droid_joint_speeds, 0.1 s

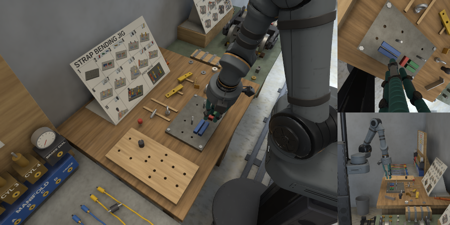R joints -62 101 22 147 -25 2 -82, 345 -35 103, 13 -12 -98, 91 -37 17, 26. Torso joints 863. Base. Camera 298 487 741, 25 -58 -77, -93 -37 -2

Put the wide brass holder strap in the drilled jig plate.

[0.85, -0.77, 0.01, -0.12, 0.21, 0.24, -0.19, 0.80, -0.011, 0.000, 0.000, 0.00]
